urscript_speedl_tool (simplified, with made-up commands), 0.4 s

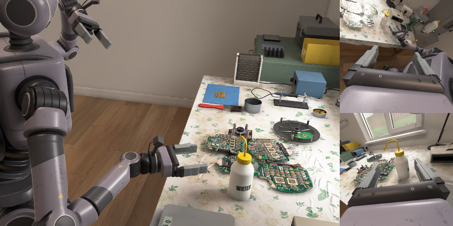R 102 583 837, 97 2 23, 23 3 -97, 94. L -244 307 1138, 61 51 -61, -46 -39 -80, 94. Camera 743, 1 46 89, 100 -3 0

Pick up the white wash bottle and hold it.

right: speedl(in_tool([-0.051, 0.019, -0.028, -0.12, -0.15, -0.06]), a=5)
right: rq_move(0)
left: speedl(in_tool([0.000, 0.000, 0.000, 0.00, 0.00, 0.00]), a=5)
left: rq_move(0)
